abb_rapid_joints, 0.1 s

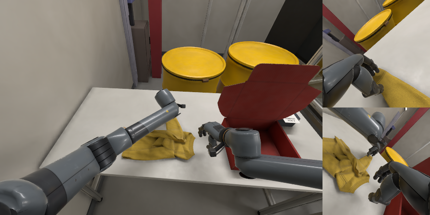R joints 53 80 -91 133 10 -43 83, 481 -143 127, 9 3 -100, 93 36 10, 41, tips 17 18 124, 26 76 125, 6 76 125, -15 76 121. L joints 45 10 -45 58 12 -58 49, 706 31 45, -1 0 -100, -100 3 1, 35, tips 17 -21 123, 26 -72 125, 6 -73 125, -15 -73 121. Torso joints 713. Base. Head 7 46. Camera 130 10 669, 69 8 -72, 12 -99 0
T_ROB_R: MoveAbsJ [53.4,80.1,-90.9,132.8,9.6,-43.3,83.1], vmax, fine, tool0;
T_ROB_R: g_MoveTo 41.3;
T_ROB_R: Set_thumb [16.6,18.0,123.6];
T_ROB_R: Set_index [26.2,75.7,124.7];
T_ROB_R: Set_middle [5.6,75.9,124.5];
T_ROB_R: Set_ring [-15.2,76.0,121.1];
T_ROB_L: MoveAbsJ [45.1,10.2,-45.1,58.1,12.3,-57.9,49.1], vmax, fine, tool0;
T_ROB_L: g_MoveTo 35.5;
T_ROB_L: Set_thumb [17.1,-20.6,123.3];
T_ROB_L: Set_index [25.9,-72.4,124.5];
T_ROB_L: Set_middle [5.6,-72.6,124.7];
T_ROB_L: Set_ring [-14.9,-72.9,121.2];
Set_torso [713.1];
Set_base [0.0,0.0,0.0];
Set_head [6.8,45.8];

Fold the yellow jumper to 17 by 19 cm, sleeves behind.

T_ROB_R: g_MoveTo 41.7;
T_ROB_R: Set_thumb [16.7,17.7,123.6];
T_ROB_R: Set_index [26.1,75.8,124.7];
T_ROB_R: Set_middle [5.6,76.0,124.5];
T_ROB_R: Set_ring [-15.1,76.2,121.1];
T_ROB_L: MoveAbsJ [45.8,8.5,-45.5,54.8,10.8,-57.1,51.8], vmax, fine, tool0;
T_ROB_L: g_MoveTo 35.7;
T_ROB_L: Set_thumb [17.2,-20.3,123.3];
T_ROB_L: Set_index [25.5,-72.1,124.5];
T_ROB_L: Set_middle [5.6,-72.3,124.7];
T_ROB_L: Set_ring [-14.6,-72.6,121.2];
Set_base [-0.1,0.0,0.0];
